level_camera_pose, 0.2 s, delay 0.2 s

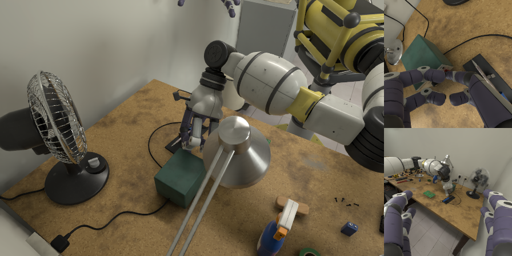R 72 362 1112, -7 24 -97, -98 -19 2, 202, tips 29 -117 235, 29 116 235, -29 116 235, -29 -116 235. L -9 662 525, -30 82 -48, -24 42 87, 0, tips -1 3 235, 29 -18 173, -29 -18 173, -29 18 173. Camera 718, 0 72 70, 100 0 0
R518590528493524403402481502202t500500500i500500500m500500500r500500500 L498665381470582452476542587000t500500500i500500500m500500500r500500500

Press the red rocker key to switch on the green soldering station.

L500663384469582452475542587000t501495499m500499500
